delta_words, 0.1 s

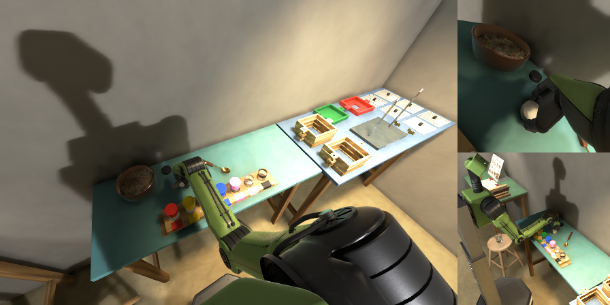R -204 685 420, -2 100 -3, -65 1 76, 38, tips 15 18 124, 25 71 125, 6 72 125, -10 40 61. Base. Head -30 49. Camera 701, 0 75 66, 100 0 0

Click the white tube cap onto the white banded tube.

R up 1 tipaway 0 close 15t502523495i498488497m500489497r500500498 B500500500 E500500
